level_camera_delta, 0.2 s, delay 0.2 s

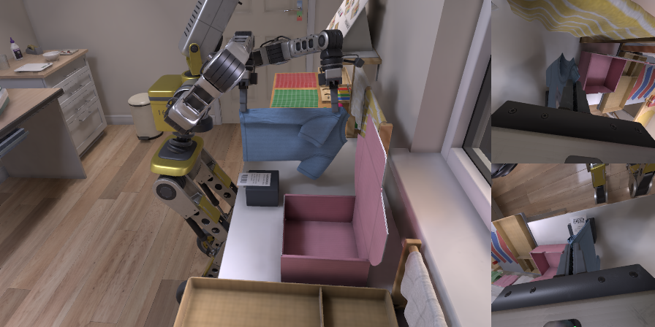R -37 491 1078, -6 94 -33, 12 34 93, 4. L 254 492 1038, 6 92 -38, -17 -37 -91, 4. Base. Camera 810, -3 55 83, 100 6 0

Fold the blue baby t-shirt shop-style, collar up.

R500511501499500500499 L501510502500500500498 B500500500
